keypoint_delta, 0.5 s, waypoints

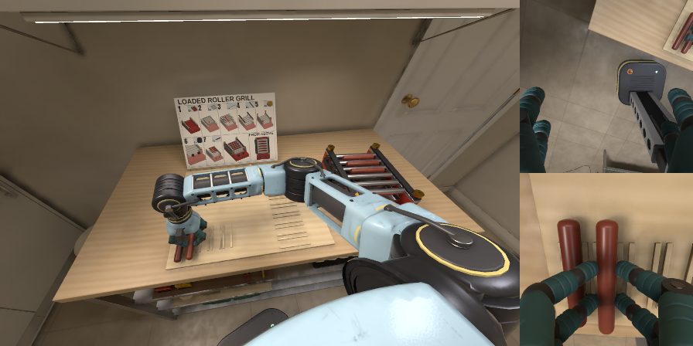R -213 527 231, -7 100 -1, 99 7 15, 14, tips 19 -14 131, 19 16 131, -19 15 131, -19 -15 130. L -439 173 19, 0 100 0, 88 0 48, 112, tips 19 66 131, 19 -66 131, -19 -66 131, -19 66 131. Base. Head -28 46. Camera 560, 0 72 70, 100 0 0

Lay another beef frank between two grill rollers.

R590442525515501512488499498t500508497i500486495m500487495r500512495 L501500500 B500500500
